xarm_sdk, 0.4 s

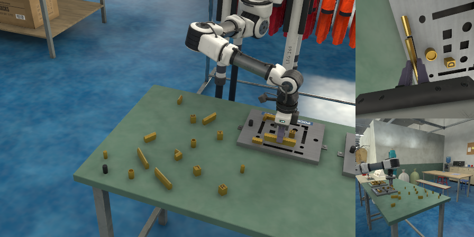R 669 230 65, 0 0 -100, -100 -1 0, 12. Base. Camera 1845 324 927, -76 -31 -57, -39 92 1
arm.set_servo_cartesian([669.4, 229.7, 64.9, -179.9, 0.3, -89.2])
arm.set_gripper_position(90)
base.move(0.0, 0.0, 0.0)

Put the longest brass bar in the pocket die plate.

arm.set_servo_cartesian([669.3, 229.5, 51.2, -179.9, 0.3, -89.2])
arm.set_gripper_position(2)
base.move(-0.2, 0.0, 0.0)
